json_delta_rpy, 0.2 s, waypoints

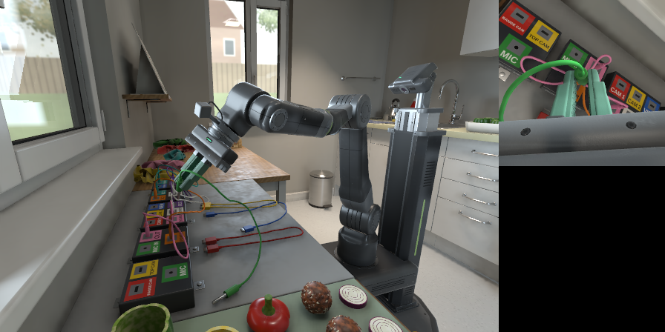R 709 188 940, 68 1 -73, 48 -76 43, 12. Base. Camera 712 714 1103, -27 -93 -25, -96 28 -2

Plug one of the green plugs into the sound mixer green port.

{"arm": {"position": {"x": 40.8, "y": -3.1, "z": -8.2}, "rotation": {"roll": 11.3, "pitch": 1.3, "yaw": -13.0}, "grip": 0.00}}
